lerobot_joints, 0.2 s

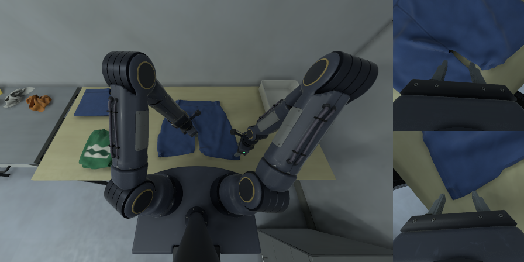R joints 5 39 -17 133 -32 5 -53, 304 -246 80, 1 10 -99, 92 -39 -4, 65. L joints -27 54 -11 117 53 2 -90, 416 16 95, 19 -27 -94, -83 -55 -1, 53. Torso joints 579. Base. Head 0 62. Camera 38 -1 814, 47 0 -88, 0 -100 0
{"right_j1.pos": 4.6, "right_j2.pos": 39.2, "right_j3.pos": -17.2, "right_j4.pos": 133.3, "right_j5.pos": -32.1, "right_j6.pos": 4.7, "right_j7.pos": -52.8, "right_grip.pos": 59, "left_j1.pos": -26.6, "left_j2.pos": 53.6, "left_j3.pos": -11.3, "left_j4.pos": 116.8, "left_j5.pos": 52.6, "left_j6.pos": 2.0, "left_j7.pos": -90.4, "left_grip.pos": 48, "t1.pos": 579.5, "forward.pos": 0.0, "left.pos": 0.0, "turn_left.pos": 0.0, "pan.pos": -0.1, "tilt.pos": 61.9}

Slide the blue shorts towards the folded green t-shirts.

{"right_j1.pos": 1.1, "right_j2.pos": 38.5, "right_j3.pos": -18.0, "right_j4.pos": 133.1, "right_j5.pos": -27.8, "right_j6.pos": 6.2, "right_j7.pos": -47.9, "right_grip.pos": 63, "left_j1.pos": -30.7, "left_j2.pos": 53.2, "left_j3.pos": -19.7, "left_j4.pos": 113.0, "left_j5.pos": 58.9, "left_j6.pos": 7.2, "left_j7.pos": -88.9, "left_grip.pos": 52, "t1.pos": 578.4, "forward.pos": 0.0, "left.pos": 0.0, "turn_left.pos": 0.0, "pan.pos": -0.1, "tilt.pos": 61.9}
